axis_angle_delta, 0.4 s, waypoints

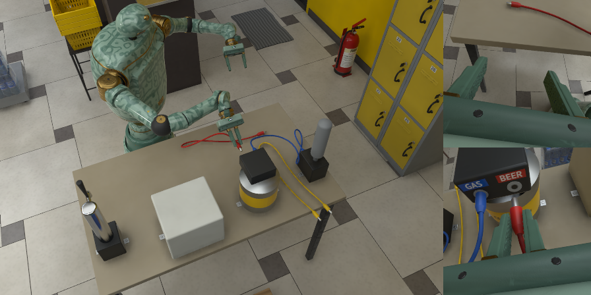R 667 -227 233, 58 -58 -56, -71 -70 -1, 16. L 471 318 171, 48 -66 -57, -81 -58 0, 78. Base. Camera 1023 -1228 1564, -24 56 -79, 93 36 -3

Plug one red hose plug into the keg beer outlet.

right position: 1.7 -1.8 -1.0; rotation: 0.47 0.43 -0.77 1.3; gripper: 0.0
left position: 0.0 0.0 0.0
